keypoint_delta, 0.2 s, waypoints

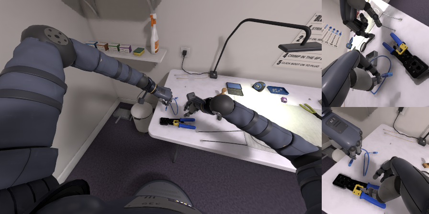R 132 447 356, -37 93 3, 12 1 99, 13, tips 15 27 124, 15 66 125, 7 43 74, -10 40 66, -22 39 60. L 38 484 448, 19 96 22, -97 14 22, 0, tips 15 -39 124, 17 -51 125, 6 -45 62, -10 -42 56, -22 -42 51. Base. Head 9 49. Camera 1313, 0 75 66, 100 0 0

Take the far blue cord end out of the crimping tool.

R487499495536511497536511497t500500500i500500500m499500500l500500500 L512513525479505472479508469t502486495i501507498m500500500r500500500l501500500 B500500500 E500500
